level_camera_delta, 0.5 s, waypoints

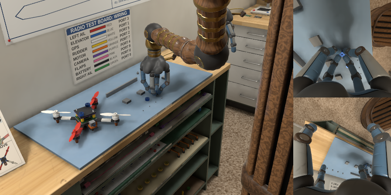R 324 537 1479, 0 100 0, -83 0 -55, 195, tips 0 -110 179, 109 0 179, 0 109 179, -109 0 179. L 16 704 1313, 0 100 0, 98 0 -22, 14, tips 0 17 179, 17 0 179, 0 -17 179, -17 -1 179. Base. Camera 1598, -2 49 87, 100 3 0

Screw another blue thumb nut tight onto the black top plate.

R500500500 L489465490500483499486t500491496i489500494m500514492r512500493 B500500500
